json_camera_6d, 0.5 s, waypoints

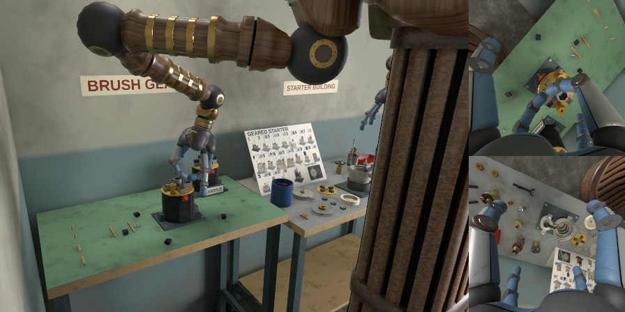R 692 -135 1500, -3 95 31, -99 2 -16, 195, tips 0 -110 179, 109 0 179, 0 109 179, -109 0 179. L -159 77 1082, -31 94 12, -79 -18 -58, 4, tips 0 11 163, 122 0 174, 0 -13 163, -121 0 175. Base. Camera 1373, 3 -95 -31
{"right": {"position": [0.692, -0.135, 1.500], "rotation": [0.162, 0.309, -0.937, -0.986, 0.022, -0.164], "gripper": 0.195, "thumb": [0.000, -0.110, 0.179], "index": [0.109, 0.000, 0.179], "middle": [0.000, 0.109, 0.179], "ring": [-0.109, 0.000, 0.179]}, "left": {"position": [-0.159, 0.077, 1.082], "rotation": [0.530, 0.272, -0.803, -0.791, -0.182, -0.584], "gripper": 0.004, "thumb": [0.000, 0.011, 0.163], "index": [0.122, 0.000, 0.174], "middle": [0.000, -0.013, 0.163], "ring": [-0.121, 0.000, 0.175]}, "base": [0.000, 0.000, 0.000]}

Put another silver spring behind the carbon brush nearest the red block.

{"right": {"position": [0.692, -0.135, 1.500], "rotation": [0.162, 0.309, -0.937, -0.986, 0.022, -0.164], "gripper": 0.195, "thumb": [0.000, -0.110, 0.179], "index": [0.109, 0.000, 0.179], "middle": [0.000, 0.109, 0.179], "ring": [-0.109, 0.000, 0.179]}, "left": {"position": [-0.174, 0.096, 1.085], "rotation": [0.532, 0.272, -0.802, -0.786, -0.194, -0.587], "gripper": 0.000, "thumb": [0.000, 0.007, 0.160], "index": [0.121, 0.000, 0.174], "middle": [0.000, -0.007, 0.158], "ring": [-0.121, 0.000, 0.175]}, "base": [0.000, 0.000, 0.000]}
